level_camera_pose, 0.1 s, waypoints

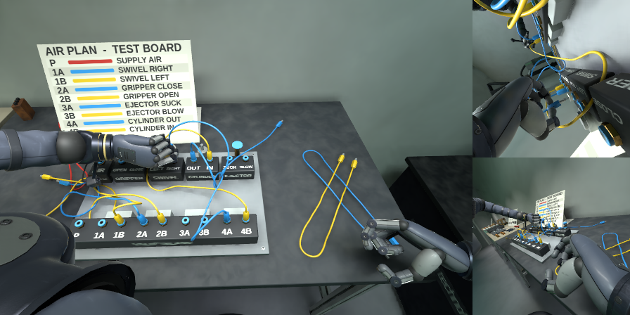R 234 424 132, -84 48 -24, -40 -26 88, 13, tips 17 27 107, 18 67 107, 6 43 75, -10 40 66, -21 39 59. L -163 429 417, 59 30 75, -79 0 62, 1, tips 19 -35 106, 19 -56 108, 6 -45 62, -10 -43 55, -22 -42 51. Base. Head 26 49. Camera 526, 0 75 66, 100 0 0
R558606283416548476460474588013t500500500i500500500m500500500r500500500l500500500 L459607354559530575421500562001t500500500i500500500m500500500r500500500l500500500 B500500500 E500500

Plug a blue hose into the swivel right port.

Rm500500499r500500499l501500501 L459609354559531575421500562001t501492496i502509494l500500499 E497500
